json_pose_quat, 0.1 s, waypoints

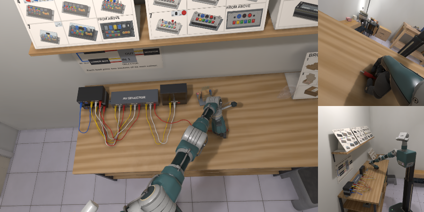R 160 -691 -2, -16 -19 -97, -81 59 2, 11, tips 17 28 106, 17 66 108, 7 44 74, -10 40 66, -21 39 59. Base. Camera 8 -234 1276, 38 -19 -91, -62 -78 -10
{"arm": {"position": [0.160, -0.691, -0.002], "rotation": [0.115, 0.453, -0.883, 0.046], "gripper": 0.011, "thumb": [0.017, 0.028, 0.106], "index": [0.017, 0.066, 0.108], "middle": [0.007, 0.044, 0.074], "ring": [-0.010, 0.040, 0.066], "little": [-0.021, 0.039, 0.059]}, "base": [0.000, 0.000, 0.000]}

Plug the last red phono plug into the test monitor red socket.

{"arm": {"position": [0.160, -0.689, -0.004], "rotation": [0.111, 0.451, -0.885, 0.046], "gripper": 0.012, "thumb": [0.017, 0.029, 0.106], "index": [0.017, 0.067, 0.108], "middle": [0.007, 0.044, 0.073], "ring": [-0.010, 0.040, 0.065]}}
